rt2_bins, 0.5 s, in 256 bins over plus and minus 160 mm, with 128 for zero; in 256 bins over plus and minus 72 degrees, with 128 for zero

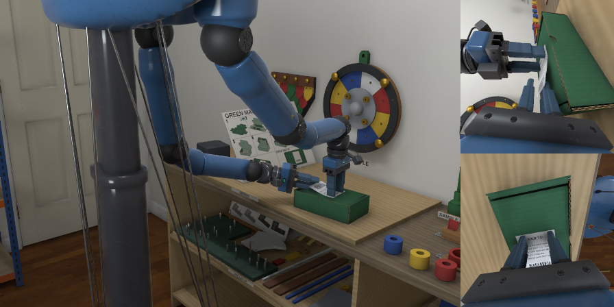R 622 1 94, 2 1 -100, -96 -28 -2, 41. L 592 74 103, 78 -61 -16, -5 20 -98, 17. Base. Camera -451 -1154 685, 48 83 -29, 87 -50 0

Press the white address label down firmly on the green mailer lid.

0 128 128 130 128 128 128 142 100 152 139 128 128 128 208 128 128 128
